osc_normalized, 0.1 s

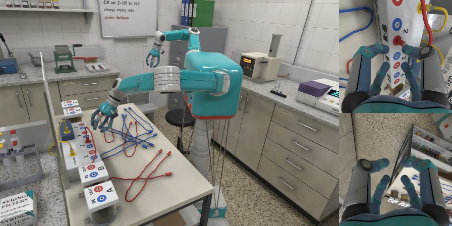R 331 -443 245, 29 0 -96, 1 100 0, 34, tips 0 -24 124, 24 0 123, 0 24 123, -24 0 123. L 591 303 136, 53 23 -82, 25 88 41, 35, tips 0 24 123, 24 0 123, 0 -24 123, -24 0 123. Base. Camera 366 1202 649, -10 -89 -44, -99 10 4

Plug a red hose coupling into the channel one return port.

[0.000, 0.000, 0.000, 0.000, 0.000, 0.000, 0.46, 0.000, 0.000, 0.000, 0.000, 0.000, 0.000, 0.000, 0.000, 0.000, 0.000, 0.000, 0.000, -0.048, -0.018, 0.049, 0.001, 0.006, -0.014, 0.44, 0.000, 0.000, 0.000, 0.000, 0.000, 0.000, 0.000, 0.000, 0.000, 0.000, 0.000, 0.000, 0.000, 0.000, 0.000]
